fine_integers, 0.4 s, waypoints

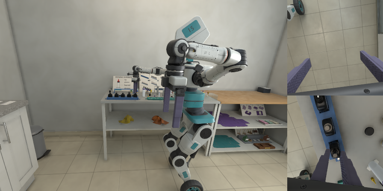R 488 -378 90, 0 0 -100, -40 -92 0, 27. L 386 600 244, 0 0 -100, 0 100 0, 128. Base. Camera 549 1080 469, -10 -96 -28, -99 10 4
48769,-37847,8983,-30752,6398,-29,2658,38579,59969,24437,-7,31412,0,12800,0,0,0

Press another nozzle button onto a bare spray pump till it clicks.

46899,-38466,11265,-30803,6123,-26,2658,38584,59974,24434,-7,31412,3,12800,2,1,0
